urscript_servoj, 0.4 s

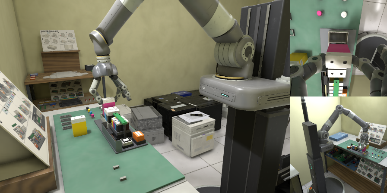R joints -8 43 -51 102 21 65 96, 532 -268 130, -2 0 -100, -99 -13 2, 49, tips 0 -37 175, 30 94 176, 0 34 177, -30 95 176. Torso joints 777. Camera 650 628 394, -31 -91 -28, -94 33 -3
servoj([-0.1448, 0.7489, -0.8814, 1.7823, 0.3646, 1.1339, 1.6821])
rq_move(174)
set_thumb([0.000, -0.037, 0.175])
set_index([0.030, 0.094, 0.176])
set_middle([0.000, 0.034, 0.177])
set_ring([-0.030, 0.095, 0.176])
set_torso([0.777])

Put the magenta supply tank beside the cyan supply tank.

servoj([-0.1446, 0.7571, -0.8754, 1.7862, 0.3791, 1.1187, 1.6835])
rq_move(198)
set_thumb([0.000, -0.002, 0.163])
set_middle([0.000, -0.017, 0.153])
set_ring([-0.030, 0.094, 0.176])
